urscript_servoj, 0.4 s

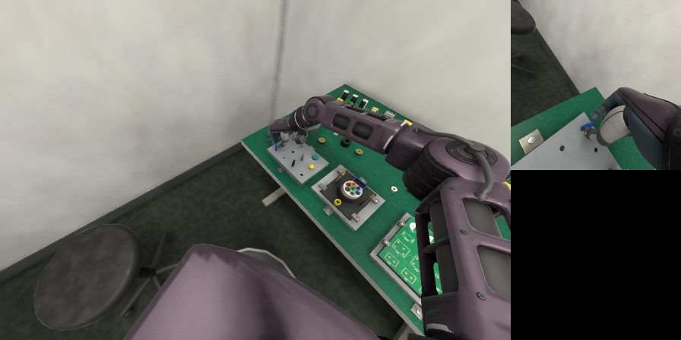R joints 87 3 -101 71 107 -44 -27, 494 174 802, 0 0 -100, 5 100 0, 7, tips 13 25 104, 13 53 106, 6 37 62, -8 33 56, -18 33 50. Torso joints 547. Base. Camera 112 35 1254, 47 28 -84, 51 -86 0
servoj([1.5118, 0.0517, -1.7657, 1.2372, 1.8656, -0.7661, -0.4731])
rq_move(233)
set_thumb([0.013, 0.025, 0.104])
set_index([0.013, 0.053, 0.106])
set_middle([0.006, 0.037, 0.062])
set_ring([-0.008, 0.033, 0.056])
set_little([-0.018, 0.033, 0.050])
set_torso([0.547])
set_base([0.000, 0.000, 0.0000])

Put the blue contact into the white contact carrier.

servoj([1.5112, 0.0530, -1.7674, 1.2389, 1.8618, -0.7629, -0.4706])
rq_move(255)
set_thumb([0.013, 0.029, 0.104])
set_index([0.014, 0.047, 0.106])
set_little([-0.018, 0.033, 0.049])
set_base([0.000, 0.000, 0.0003])
